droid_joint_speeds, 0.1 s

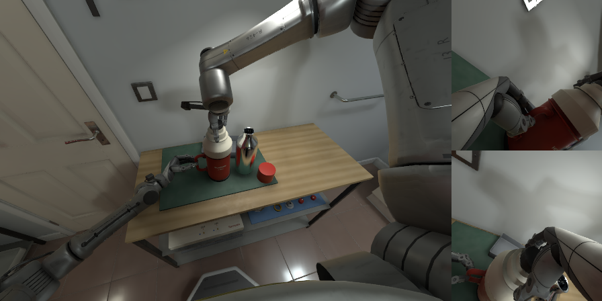R joints 118 45 -110 105 -103 64 -77, 602 -73 1127, 0 1 -100, 97 -26 0, 87, tips 11 1 134, 25 104 135, 7 104 136, -11 99 132. L joints 21 40 -47 107 79 0 53, 602 37 964, 1 -100 0, -100 -1 0, 8, tips 16 -36 134, 23 -60 135, 6 -61 135, -11 -60 131. Torso joints 798. Base. Head -11 46. Camera 135 -15 1498, 68 -14 -72, -19 -98 0

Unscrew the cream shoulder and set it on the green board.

[-0.05, -0.48, -0.01, -0.66, 0.76, 0.98, 1.23, 0.17, 0.000, 0.000, 0.000, 0.000, 0.000, 0.000, 0.001, -0.013, 0.000, 0.000, 0.000, 0.000, 0.00, 0.00, 0.00, 0.00, 0.00, 0.00, 0.00, 1.00, 0.000, 0.000, 0.000, 0.000, 0.000, 0.000, 0.000, 0.000, 0.000, 0.000, 0.000, 0.000, 0.000, 0.000, 0.000, 0.00, 0.00, 0.00]
